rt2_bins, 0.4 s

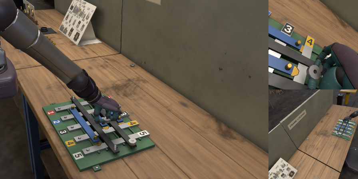R 424 -240 65, 0 0 -100, 99 -15 0, 13, tips 16 27 107, 17 66 108, 6 45 63, -10 43 56, -22 42 51. Base. Camera -12 -1109 702, 48 75 -45, 86 -51 5

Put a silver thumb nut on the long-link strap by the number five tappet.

0 115 61 123 128 128 113 255 128 128 128 128 128 128 128 128 128 128 128 128 128 128 128 128 128 128
